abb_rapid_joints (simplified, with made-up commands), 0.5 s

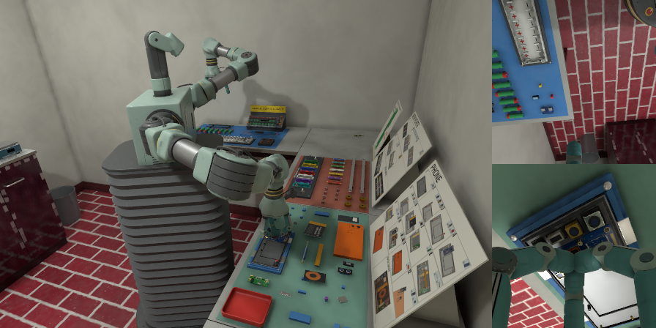R joints 94 58 -118 127 -127 82 -50, 372 -280 826, 0 0 -100, 14 -99 0, 0, tips 0 -7 133, 6 3 132, -5 3 133. L joints 110 23 62 107 21 128 87, 165 588 1122, 0 0 -100, 0 -100 0, 142, tips 0 82 147, 71 -41 147, -71 -41 147. Torso joints 342. Base. Camera 281 -1075 1450, 2 91 -42, 100 -4 -6
T_ROB_R: MoveAbsJ [94.5,58.2,-118.2,127.1,-127.2,82.0,-50.5], v10, fine, tool0;
T_ROB_R: g_MoveTo 0.0;
T_ROB_R: Set_thumb [0.0,-6.7,132.7];
T_ROB_R: Set_index [6.2,3.5,132.4];
T_ROB_R: Set_middle [-5.5,3.4,133.2];
T_ROB_L: MoveAbsJ [109.9,23.4,62.4,107.2,20.7,127.9,86.7], v10, fine, tool0;
T_ROB_L: g_MoveTo 142.1;
T_ROB_L: Set_thumb [0.0,82.0,146.6];
T_ROB_L: Set_index [71.1,-41.1,146.5];
T_ROB_L: Set_middle [-71.1,-41.0,146.5];
Set_torso [342.2];
Set_base [0.0,0.0,0.0];

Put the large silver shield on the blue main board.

T_ROB_R: MoveAbsJ [97.3,58.9,-117.4,128.3,-125.1,84.4,-52.0], v50, fine, tool0;
T_ROB_R: Set_thumb [0.0,-1.6,129.0];
T_ROB_R: Set_index [-2.0,-0.8,126.7];
T_ROB_R: Set_middle [3.0,-1.8,127.0];
T_ROB_L: MoveAbsJ [109.9,23.4,62.4,107.3,20.8,127.9,86.7], v10, fine, tool0;
Set_base [0.0,0.2,0.0];
